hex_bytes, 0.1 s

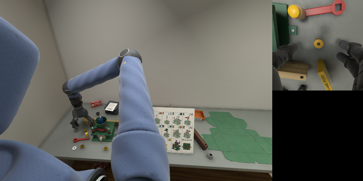R -406 740 708, 0 100 0, -100 0 2, 90, tips 0 -56 177, 15 56 178, -15 56 178. Base. Camera 798, 0 51 86, 100 1 0

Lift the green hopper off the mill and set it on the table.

80F7C66EC80080080069E800800800800800800800800800800800800
